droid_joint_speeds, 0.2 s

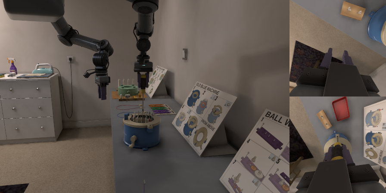R joints 77 -5 -105 62 -72 -5 89, 487 54 270, 0 0 -100, 93 -38 0, 30. L joints 35 47 -71 110 -77 -41 142, 312 214 191, 0 -1 -100, 0 -100 1, 36. Torso joints 744. Base. Camera -47 -936 473, 47 85 -23, 88 -48 1

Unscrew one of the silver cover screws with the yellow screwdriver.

[0.19, -0.04, -0.36, 0.11, 0.24, 0.29, -1.84, 1.00, 0.00, 0.00, 0.00, 0.00, 0.00, 0.00, 0.00, 0.62, 0.000, 0.000, 0.000, 0.00]
